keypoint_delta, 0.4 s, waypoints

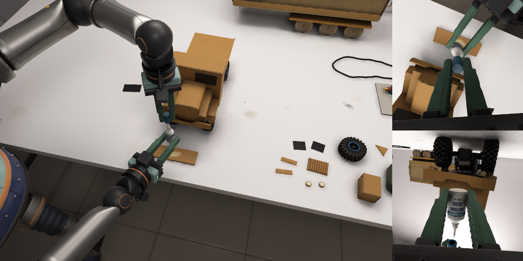R -88 676 486, 47 14 87, -88 -1 48, 26. L -88 576 483, 0 100 -1, -98 -1 -21, 15. Camera 779, -2 80 60, 100 2 0

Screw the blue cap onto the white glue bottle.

R500500500495500502505500497 L500520504515500504486500498
